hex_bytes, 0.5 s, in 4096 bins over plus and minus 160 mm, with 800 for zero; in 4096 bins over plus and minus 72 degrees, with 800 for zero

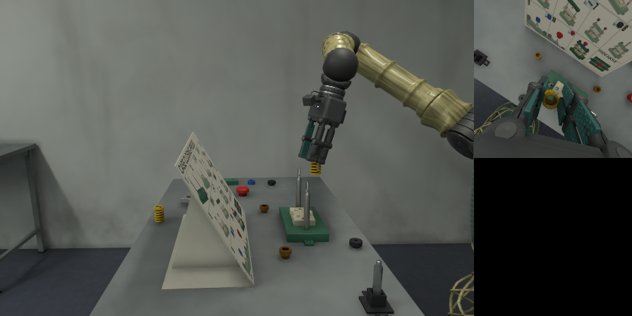R 191 210 945, -29 95 -10, -32 1 95, 28. Camera 439, 0 22 97, 100 2 0

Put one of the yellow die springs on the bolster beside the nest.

8BF7F8985800800801E76
